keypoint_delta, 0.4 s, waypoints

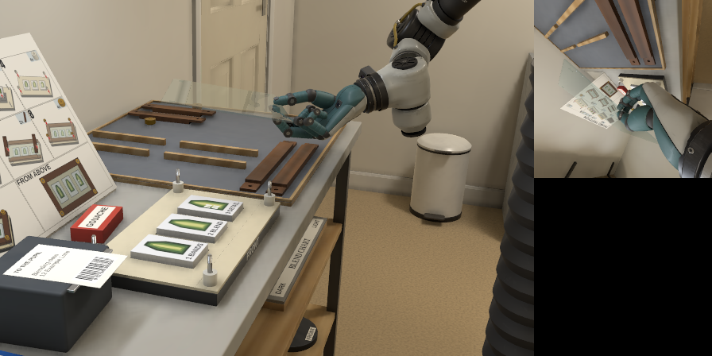R 30 261 1058, -92 -34 -22, -33 94 -8, 0, tips 17 50 121, 23 62 124, 7 62 123, -10 43 56, -22 41 51. Base. Camera 434, 1 35 94, 100 -3 0

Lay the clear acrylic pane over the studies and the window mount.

R496501488501498505500498505t503530480i498482493m499485493r500500500l500500500 B500500500
